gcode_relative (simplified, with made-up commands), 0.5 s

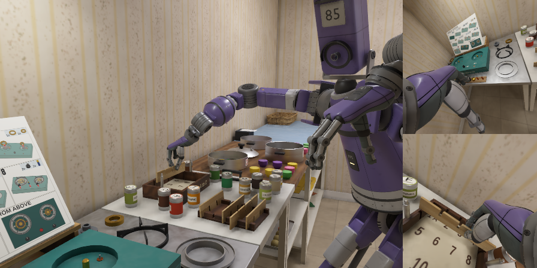R 637 -301 933, 7 2 -100, 84 -54 4, 0, tips 15 39 124, 24 55 125, 6 54 125, -10 43 56. L 370 442 1146, 0 0 -100, -100 0 0, 96, tips 15 12 123, 21 -106 124, 4 -106 125, -13 -107 122. Base. Camera 702 954 1292, -14 -98 -17, -99 14 -1

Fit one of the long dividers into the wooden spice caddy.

T1 G91 G1 X-1.1 Y-1.7 Z-9.1 A0.5 B0.0 C0.0 S0.0
